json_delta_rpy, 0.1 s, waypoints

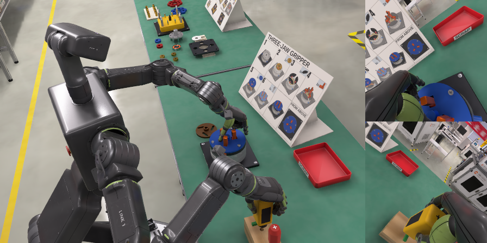R 342 -471 179, -1 1 -100, 99 -14 -1, 36, tips 15 21 124, 21 72 125, 4 71 125, -12 66 122, -28 68 109. L 481 -98 88, -15 1 -99, -99 6 15, 65, tips 15 8 124, 15 -100 125, 6 -44 74, -10 -41 63, -22 -40 58. Base. Camera -37 -978 1003, 27 73 -63, 89 -44 -12

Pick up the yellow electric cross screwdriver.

{"right": {"position": {"x": -0.1, "y": 0.1, "z": 0.3}, "grip": 0.22, "thumb": {"thumb_x": 4.3, "thumb_y": 39.9, "thumb_z": -15.2}, "index": {"index_x": -0.6, "index_y": -26.1, "index_z": -8.0}, "middle": {"middle_x": 0.2, "middle_y": -13.2, "middle_z": -4.5}, "ring": {"ring_x": 0.0, "ring_y": -1.0, "ring_z": 0.0}, "little": {"little_x": 0.1, "little_y": -0.2, "little_z": 0.0}}, "left": {"position": {"x": 0.1, "y": 0.0, "z": 0.3}, "rotation": {"roll": 0.0, "pitch": 0.1, "yaw": 0.0}, "thumb": {"thumb_x": 0.1, "thumb_y": 0.7, "thumb_z": 0.1}, "index": {"index_x": 0.0, "index_y": -1.8, "index_z": -0.1}, "middle": {"middle_x": 0.0, "middle_y": 0.0, "middle_z": 0.4}, "ring": {"ring_x": 0.0, "ring_y": 0.0, "ring_z": 2.0}, "little": {"little_x": 0.2, "little_y": 0.0, "little_z": 1.1}}, "base": {"forward": 0.1, "left": -0.4, "turn_left": 0.0}}
